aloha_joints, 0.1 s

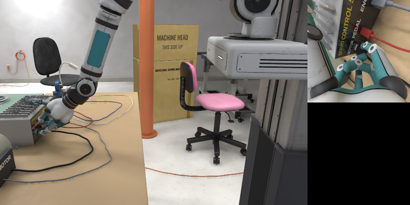R joints 6 70 87 -17 -26 -140, 776 -46 60, 73 4 -68, -61 48 -63, 90, tips 0 -119 127, 20 -6 151, -13 -17 93, -11 15 150, 12 4 124. Torso joints 863. Camera 310 774 452, 5 -95 -32, -100 -5 1
[0.108, 1.230, 1.525, -0.290, -0.448, -2.452, 0.57, 0.000, -0.119, 0.127, 0.020, -0.006, 0.151, -0.013, -0.017, 0.093, -0.011, 0.015, 0.150, 0.012, 0.004, 0.124, 0.863]

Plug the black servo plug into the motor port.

[0.106, 1.234, 1.512, -0.292, -0.443, -2.449, 0.47, 0.000, -0.120, 0.127, 0.012, -0.003, 0.148, -0.013, -0.017, 0.093, -0.007, 0.009, 0.147, 0.013, 0.004, 0.123, 0.863]
